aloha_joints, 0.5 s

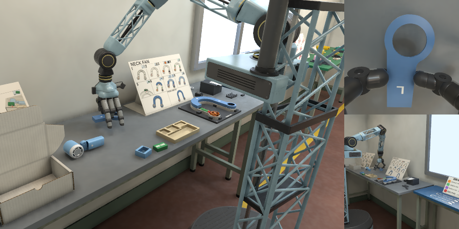R joints -14 68 36 94 -61 39 -97, 596 443 54, 2 0 -100, -100 0 -2, 32, tips 0 -29 158, 30 104 172, 0 26 160, -30 103 172. Torso joints 677. Base. Camera -572 961 626, 72 -57 -40, -59 -80 7
[-0.249, 1.180, 0.628, 1.648, -1.060, 0.678, -1.684, 0.21, 0.000, -0.029, 0.158, 0.030, 0.104, 0.172, 0.000, 0.026, 0.160, -0.030, 0.103, 0.172, 0.677, 0.000, 0.000, 0.000]

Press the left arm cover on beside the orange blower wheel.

[-0.153, 1.003, 0.474, 1.963, -1.070, 0.455, -1.329, 0.11, 0.000, -0.027, 0.157, 0.030, 0.103, 0.172, 0.000, 0.022, 0.159, -0.030, 0.104, 0.171, 0.677, 0.000, 0.000, 0.000]
